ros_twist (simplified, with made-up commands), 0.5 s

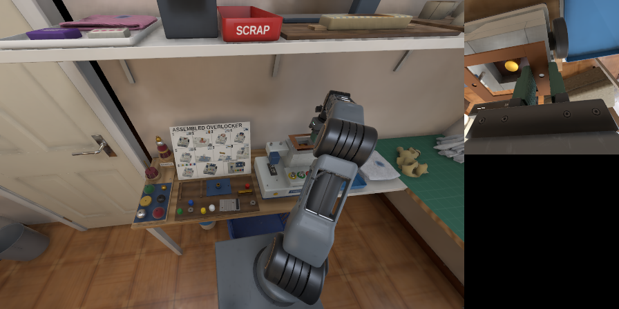R 515 -321 267, 1 -1 -100, -4 -100 1, 23. Base. Camera 19 155 749, 68 -10 -73, -14 -99 0

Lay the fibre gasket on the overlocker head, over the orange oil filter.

twist: {linear: {x: 0.001, y: 0.000, z: -0.024}, angular: {x: 0.00, y: 0.00, z: 0.00}}
gripper: {position: 0.000}
cmd_vel: {linear: {x: 0.000, y: 0.000}, angular: {z: 0.000}}
